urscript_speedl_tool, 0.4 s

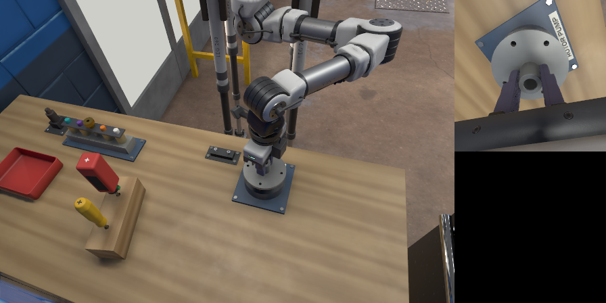R 36 591 385, 0 100 1, 56 -1 83, 27. Base. Camera 681, -8 80 59, 100 10 0

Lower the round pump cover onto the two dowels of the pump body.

speedl(in_tool([0.001, 0.003, 0.018, 0.00, -0.02, 0.00]), a=5)
rq_move(221)
set_base([0.000, 0.000, 0.000])
